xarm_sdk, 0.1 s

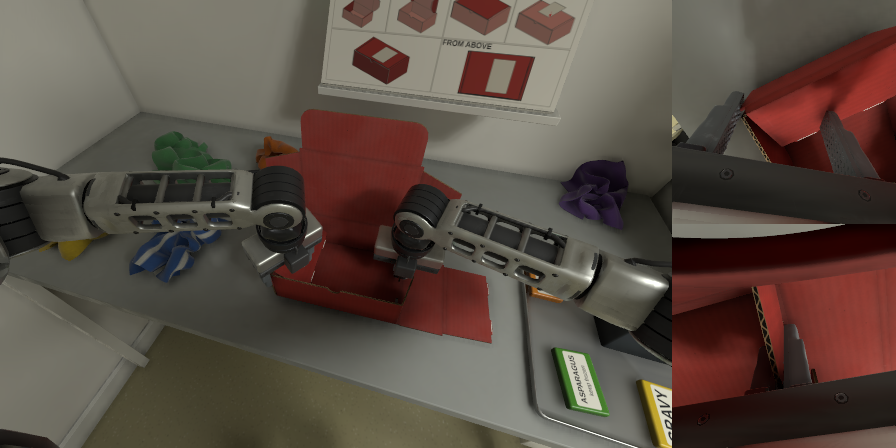R 448 -69 856, 16 -3 -99, -14 -99 0, 3. L 392 142 911, 16 12 -98, 72 -69 3, 73. Base. Head 9 49. Camera 114 11 1360, 65 10 -75, 15 -99 0
right.set_servo_cartesian([448.1, -68.6, 856.2, 179.8, -9.6, -7.9])
right.set_gripper_position(21)
left.set_servo_cartesian([391.9, 141.7, 910.6, 178.0, -11.4, 46.5])
left.set_gripper_position(562)
base.move(0.0, 0.0, 0.0)
head.move(8.6, 48.7)

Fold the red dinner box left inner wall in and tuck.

right.set_servo_cartesian([445.6, -67.8, 839.2, 179.8, -8.8, -6.4])
right.set_gripper_position(0)
left.set_servo_cartesian([407.3, 145.1, 905.2, 175.9, -11.3, 35.7])
left.set_gripper_position(529)
base.move(0.0, -0.1, 0.0)
head.move(8.6, 48.6)
